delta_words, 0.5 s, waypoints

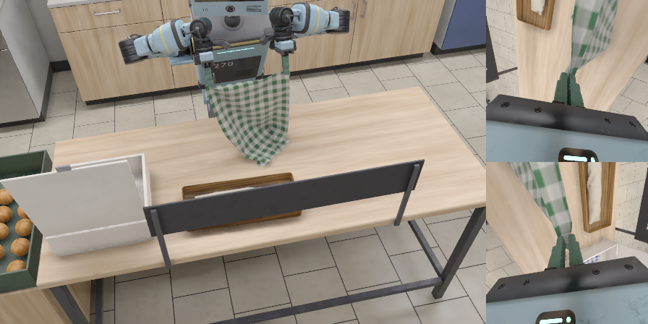R -162 1040 1450, 10 91 -40, 19 -41 -89, 8. L 134 1041 1514, 9 92 -39, -18 40 90, 2. Base. Camera 1386, -2 71 70, 100 3 0

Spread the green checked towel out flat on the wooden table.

R left 4 up 57 near 32 tipnear 8 cw 1 tipright 2 close 3 L right 1 up 56 near 35 tipnear 8 cw 1 tipright 1 close 2 B500500500
